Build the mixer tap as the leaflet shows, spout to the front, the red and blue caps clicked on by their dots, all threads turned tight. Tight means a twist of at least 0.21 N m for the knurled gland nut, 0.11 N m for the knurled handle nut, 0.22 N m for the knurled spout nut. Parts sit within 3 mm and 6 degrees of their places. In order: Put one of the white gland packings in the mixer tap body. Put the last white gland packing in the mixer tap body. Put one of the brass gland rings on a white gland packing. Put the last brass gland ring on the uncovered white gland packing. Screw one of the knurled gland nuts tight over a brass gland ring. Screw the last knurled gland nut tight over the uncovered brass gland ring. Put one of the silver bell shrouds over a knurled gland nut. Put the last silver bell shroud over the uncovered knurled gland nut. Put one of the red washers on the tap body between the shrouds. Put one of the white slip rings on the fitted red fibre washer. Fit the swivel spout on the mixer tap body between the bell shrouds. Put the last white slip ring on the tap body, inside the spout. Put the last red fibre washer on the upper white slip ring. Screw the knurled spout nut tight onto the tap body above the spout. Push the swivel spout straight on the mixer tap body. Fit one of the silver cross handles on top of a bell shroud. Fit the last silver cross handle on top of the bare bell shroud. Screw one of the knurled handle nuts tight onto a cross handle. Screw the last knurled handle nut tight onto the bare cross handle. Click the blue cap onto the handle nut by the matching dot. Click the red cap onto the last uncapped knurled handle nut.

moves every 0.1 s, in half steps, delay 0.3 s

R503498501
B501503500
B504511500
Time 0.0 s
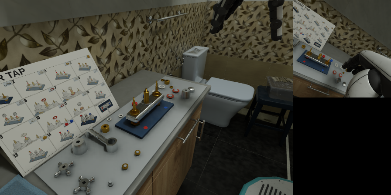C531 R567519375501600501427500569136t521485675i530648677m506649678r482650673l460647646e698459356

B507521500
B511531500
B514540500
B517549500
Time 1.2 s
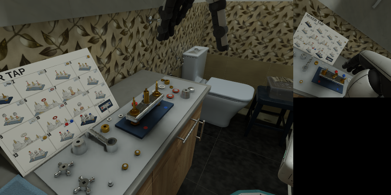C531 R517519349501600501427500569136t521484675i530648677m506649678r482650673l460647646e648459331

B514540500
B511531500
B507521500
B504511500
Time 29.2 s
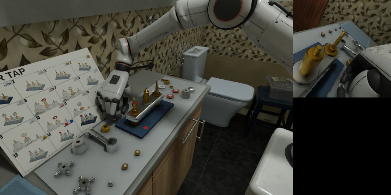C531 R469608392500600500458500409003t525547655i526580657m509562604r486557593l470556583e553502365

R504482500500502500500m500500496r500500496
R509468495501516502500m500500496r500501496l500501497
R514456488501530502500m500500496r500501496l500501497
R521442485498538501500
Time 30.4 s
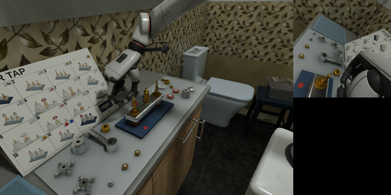C531 R477583385499600500418499442003t524547655i526580657m509563592r486559582l469559574e572475351

R533476472500536500500
R527490482500530500500
R517498494500520500500
R508502498499510498500
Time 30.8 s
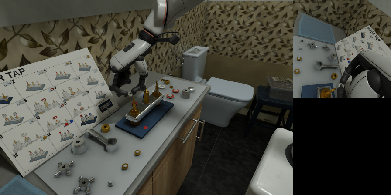C531 R484573377499600500404499471003t524547655i526580657m509563592r486560582l469559574e589463335

hold
R502498499
Rt501503499i501497499m500500502r500500501l501499501
Rm500500503r500500502l501499502
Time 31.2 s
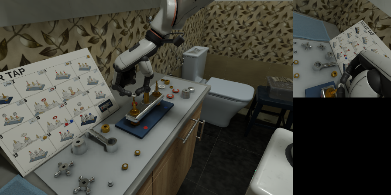C531 R486573376500600500402500481003t524547655i526580657m509563592r486560582l469559574e592462333

R502502504496500500500t501504499m500500503r500500502l501499503
R501506506490500498500m500500502r500500502
R501510506
R503514501
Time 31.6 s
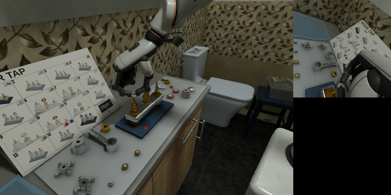C531 R486573376500600498402500480003t524547655i526580657m509563594r486559584l470558576e592462333

R504514498
R502512499
R501508502
R501504502
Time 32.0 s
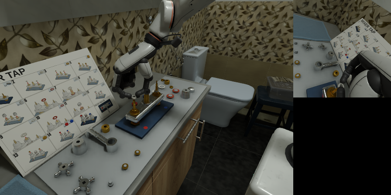C531 R486576377501600495402500480003t525548655i526581657m509562595r486559585l470557577e589463335

R502500499
R503500496
R504500495
R506500499
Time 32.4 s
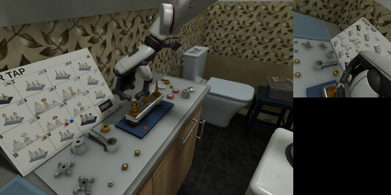C531 R485577377501600495402500480003t525548655i526581657m509562595r486559585l470557577e589464336

R505500502
R502502504
R501512502
R500520500
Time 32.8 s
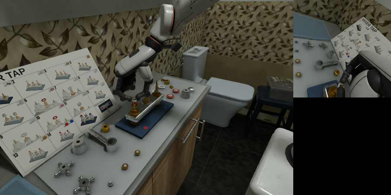C531 R486578377501600495402500480003t525548655i526581657m509562595r486559585l470557577e589464336

R502524499
R502522499
R502524499
R502524499
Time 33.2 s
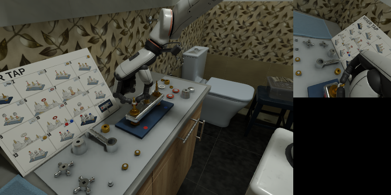C531 R486582377501600495402500480003t525548655i526581657m509562595r486559585l470557577e587464337

R502516499
R502508499
hold
hold
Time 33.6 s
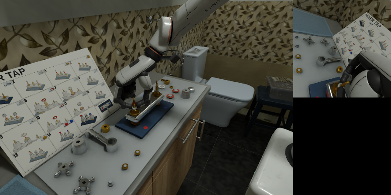C531 R486587377501600495402500480003t525548655i526580657m509562595r486559585l470557577e585465339

hold
Rt500502499i500499499m500500501
Rt501500500i500499500m500500499
Rt500499500i500501500m500500499
Rt500498500i500502500m500500499
Rt500497500i500503500m500500501
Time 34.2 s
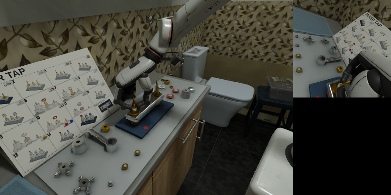C531 R486587377501600495402500480003t524547655i526581657m509562596r486559585l470557577e585466339

R502496499t500495500i499507500m500500503r500499502l500499502
R503486501t499491500i498512499m500499507r500500503l500498503
R501476497t499494499m500499507r500500503l500499505
R490480480t500498500m500500506r500500503l501499505
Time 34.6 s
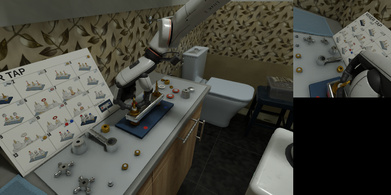C531 R486587377501600495402500480007t525545655i526583657m509562595r486559585l470557577e585466339

R480492461t500501500m500500504r500500503l501500503
R485508445r500500503l501500502
R497518437r500499502l500500501
R506524434r500499502
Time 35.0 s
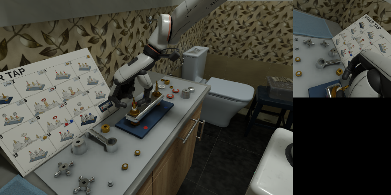C531 R483584373501600495402500480018t524539655i524594656m509562604r486559590l470555583e586465337

R511528434498502501500
R514530436496508502500r500499501
R516532440496516502500
R518538443496518500500
